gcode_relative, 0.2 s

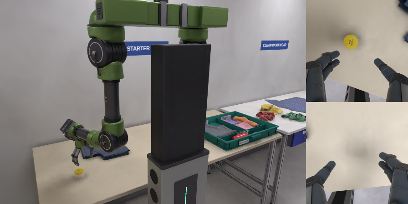R 426 -293 151, 8 2 -100, -11 -99 -3, 105, tips 0 -62 145, 12 60 147, -12 60 147. L 419 283 122, 0 0 -100, 37 -93 0, 83, tips 0 51 146, 12 -49 146, -12 -50 147. Base. Camera -796 537 815, 82 -49 -28, -51 -86 0

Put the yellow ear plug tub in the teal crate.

T1 G91 G1 X0.0 Y0.0 Z0.0 A0.0 B0.0 C0.0 S104.9
T2 G91 G1 X0.0 Y0.0 Z0.0 A0.0 B0.0 C0.0 S83.4
M100 (base) -0.9 23.8 0.5
